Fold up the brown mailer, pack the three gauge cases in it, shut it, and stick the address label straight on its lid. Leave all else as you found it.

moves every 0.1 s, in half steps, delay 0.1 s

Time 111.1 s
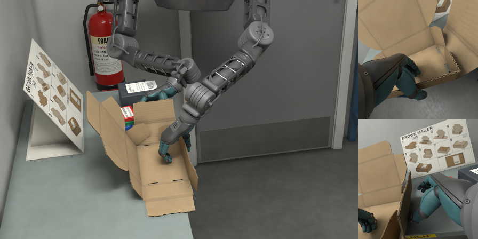C530 R465752685485564425401496516080t515499624i521594625m504595625r488595622e435726782 L487763646510599514594486532051t515490624i521423625m504425624r488419621e558697716

R500500506500500500500 Li499486501m499480503
Rt500500501 Li498485500m499479503r499490501
R498500505 L513550517i498484500m499478503
Li498483500m499477503r499490501
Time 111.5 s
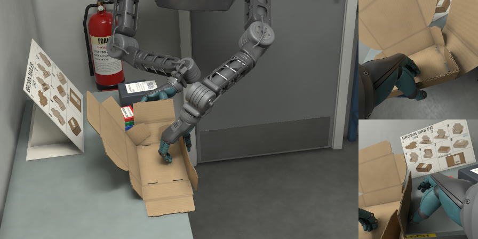C530 R466752686486564425401496516081t515499624i521594625m504595625r488595622e434726782 L487763646510599514594486532053t515490624i521422625m504423624r487417621e558697716

Rt500499500i500501500m500501500r500501500 Lt500499500i498484500r499492502
R492502497499496498500t500498500i500503500m500502500r500502500 L510548515t500502500i498480499m499473502r499489501
R483504483496488495500 L512548515i498480499m499472502r499489501
R475504473495482491500i500501500 L510548515i498480499m499472502
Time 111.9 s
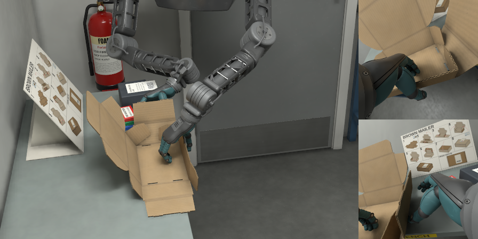C530 R465753684488564424401497513084t514497625i521596625m504596625r488597622e434726782 L488762647510599513594486532057t514490624i521418625m504419624r488414621e559698716

R470504471496480491500t501499500 L508548514i498482499
R464504473496482489500 Lm498475501
R457504478495484487500t502500500 Lm498477501r499496500
R454506481494484485500t502501500e450490515 Li500492498m498479501r499499500
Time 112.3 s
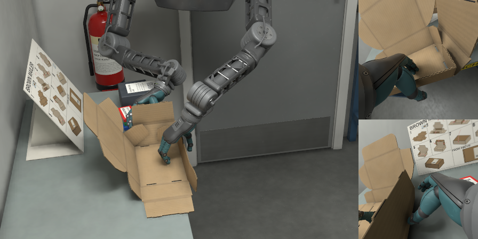C530 R459753677504561421400506499086t514496624i521597625m504596625r488597622e426726784 L488762646509599513594487532066t514492624i519408626m504413624r487408622e560698716

R454504479494484485500e450486515 Li501494499m498480502r499500500
R460502479496478489500t503502500e451486516 Li501496499m498481502r500502501
R477504483497466493500e447484518 Li501500500r500502501
R486504486498460494500e447482518 L510548522i502502500m498480502r500503501
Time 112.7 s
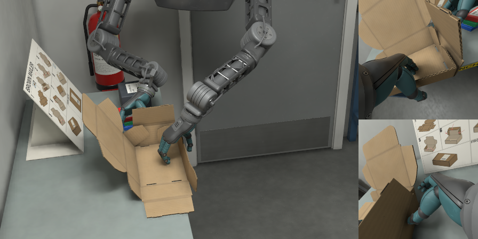C530 R452754671522557421403515483086t514496624i521597625m504596625r488597622e415723787 L488762646509599512594488533067t514492624i519405625m504415624r487409622e560698716

R491504486496462495500e454480513 Li502503500r500503501
R503504492495474498500 L511548524i502505500m498481502r500504500
R518502502496490500500t502502501 L512548525i501506501m498481503r500505500
R531502508496500501500 L514548527i501507501
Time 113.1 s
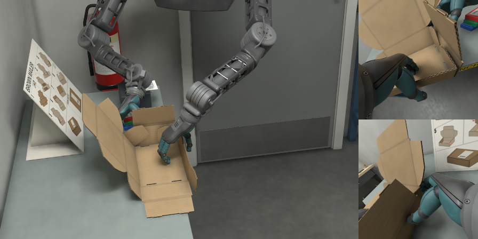C530 R452754668541553426410516460085t515497624i521597625m504596625r488597622e406720790 L487762646509599512594487533065t514492624i521407625m504416624r487411622e560698716

R538504509496506501500 L515548529i501508501r501505500
R538504509496508500500t501500500 L516550530i502510501r500501500
R536504510496508500500i500498501 Li501511501m500481503
R531504508496508501500t501499500 L515550529i501511500r500499500
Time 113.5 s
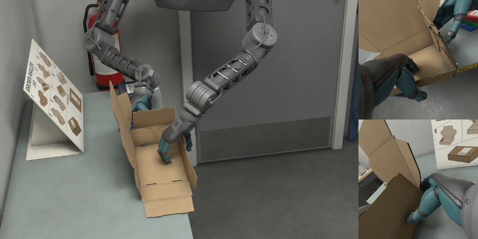C530 R459753668539551423408514463085t516498625i521598625m504597625r488597622e411722789 L487762646509599512593488534065t514492624i521410625m502415624r487416622e561699716

R525506503498512501500i500497501 L515550529i500511500m501482503
R522506500500514500500t501499500 Li500511500m502482503
R520504497500516500500t501501500i500496501m500498500r500496500 Lm502483504
R519504495499512498500t503509501i500493501m500496500 Li500497500m503484504
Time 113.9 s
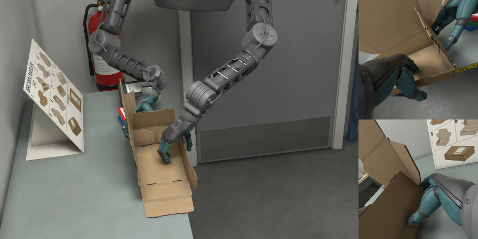C530 R460753668531550419405512471091t511495624i521600625m504600625r488597622e417724787 L487763647509599512593487534059t514492624i522421625m502414623r487415622e562699716

Rt505517503i500490502m500494501e519498482 Li500494500
R516506498500506500500t507522503i500487502m500493501 Lm504485504
Rt507520503i499488502 Li499495500
R516506496t507524502i499486502m500492500 Li499495500m505486504
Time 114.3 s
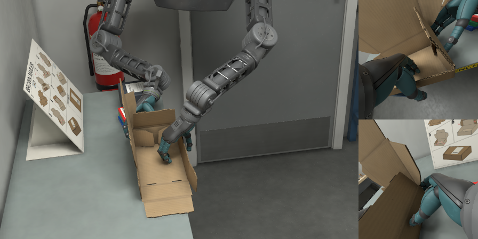C530 R461753667529550418404513474091t508495624i521600625m504601625r487595622e418724786 L487763647509599511593487534061t515492624i522418625m502414623r487415622e562699716

Rt507529501i499483502m500490500 Li499495500m505487505
Li499495500
Rt508526501 Li500495500m506488505
R516504496500504500500t510520502i500486502m500492501
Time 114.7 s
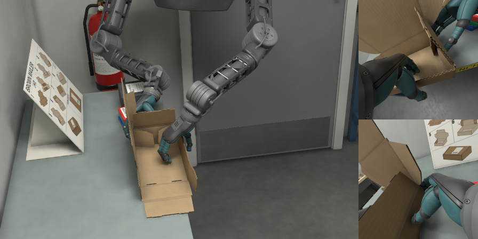C530 R461753667529550418404513474084t505500624i521599625m504600625r487595622e418724786 L488762646509599511593487534062t515492624i521416625m503415624r487415622e562699716

Rt510515502i500489502m500493501 Lm506488505
R515504499501510502500t510512502i500490502m500494500r500499500 Li500497501m505489505
R513504501500516504500t510504502i500495501m500497500r500503500 Lm505489505
R512504504500522506500t510495501i500500501m499500500r500506500
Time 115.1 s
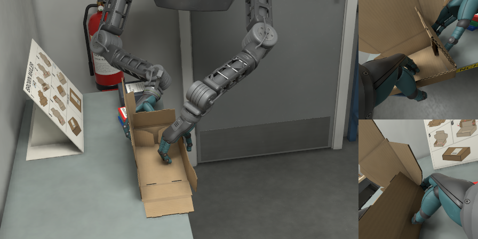C530 R461753668527551418404512476084t504500624i521599625m504599625r487594622e419724786 L488762646509599511593488534062t515492624i521414626m504415624r487415622e562699716

R513502506502526506500t511493501i500502500m500501500r500506500
R514502508502530506500t513493500i499502500m500502500 Lm505489504
R514500510503534507500t516493500
R515500511505534507500t518494500 Li500498499
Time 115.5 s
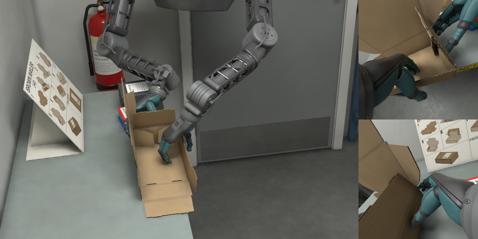C530 R461753669512553416401508491090t504496623i521601626m504600625r487601622e425725784 L488762646509599511593488534062t515492624i521414626m504415625r487415622e562699716

R517500511505534507500t520494500i500499500 Lm505490504
R515498507501528504500t522494500e551490470 Li500499499
R511500500501518502500t523494500 Li500501500
R507500495t525492499 Li500502500
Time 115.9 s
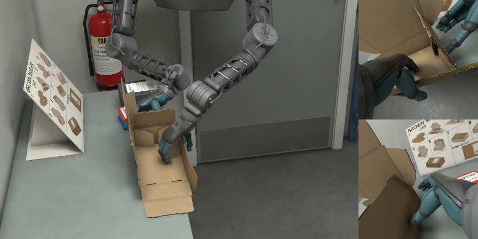C530 R461753672495556418400504509089t506496624i521600626m504601625r487601622e434725781 L488762646509599511593488535063t515492624i521413625m504414624r487415622e562698716

Rt525492499
Rt525492498 Lm505491504
Rt524493498i500499500m500499500
R512496493t511507500i500488500m500488500r500489500 Lm505491505
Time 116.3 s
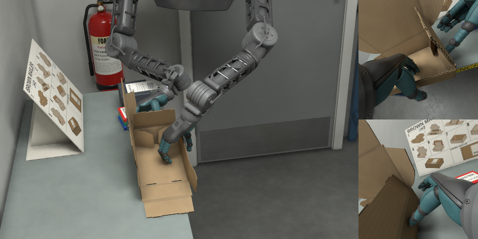C530 R461753673494557418400503509091t509495624i521600626m504601625r487601622e434725780 L488762646509599511593488535062t515492624i521414625m504415624r487415622e562698716

R515496494497510497500t507509500
R513496495497514499500t507510500i500490499m500488500r500489500
R508498499500514500500t509512501i500490500m500488500r500489500
R506500500501514502500t510513501i500489500m500489500r500489500 Lm505492504
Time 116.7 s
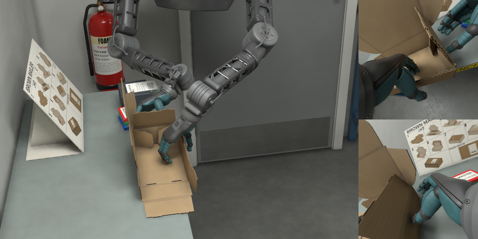C530 R463752672493557418401504512068t505503623i521586625m504587625r487588622e436725780 L488762646509599511593488534063t515492624i521414625m504414625r487415622e562698716

R506500500500514504500t510513502i500495500m500495500r500495500e521486477
R504500500500512504500t511502502r500496500
R502500499500512504500t511513500i500494499m500496499e518482474 Lm504493505
R504500499502512506500t512527496i500485497m500491498 Lm504494505
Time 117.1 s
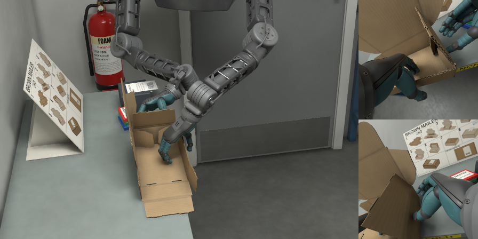C530 R465752673488557419401502517054t504510623i521579625m504579625r487579622e439724777 L488762646509599511593488534063t515492624i521414625m505414624r487415622e562699716

R504500499500512506500t513542490i500477495m500487497e520480473
R505500502500512506500t511534490 Lm503493505
R508502510503512507500t504478505i500513503m500507502e519482478
R513502512505508507500t500467509i500521504e519482478
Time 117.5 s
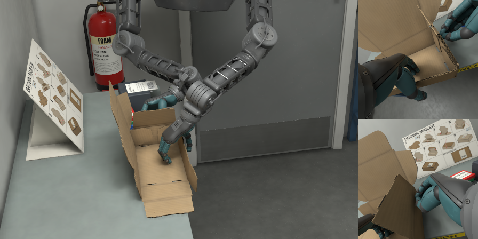C530 R466751671479557421403498524000t516548616i521558621m504566622r487578622e442720772 L487762646509599511593487534061t515492624i521414625m505417625r487415622e561699716

R511502511504508509500e518482480
R513502506503506507500t501477503i500505500e523480481 Lm503491504
R516502503503506507500t502477503i500499500e527480481
R514502503502506506500t503475503e522484485 Lm503490504
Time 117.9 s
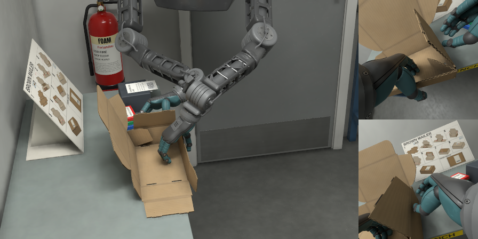C530 R466751672471557423405491529033t513529622i521578625m504577625r487578622e446716769 L487762646509599511593487534062t515492624i521414625m504416625r487415622e561698716

R512502504t504474502 Lm503490504
Rt505473502
R510504503500498500500t506472501 Lm504489504
Rt507472501
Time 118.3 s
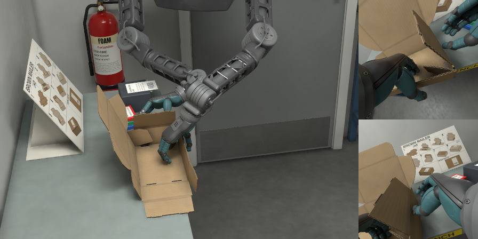C530 R467751673468557425406488531038t512524623i521576625m504577625r487578622e448715767 L487762646509599511593487534062t515492624i521414625m504416625r487415622e561698716

Rt508471500
Rt508471500
Rt509471500
R512502498t509471499
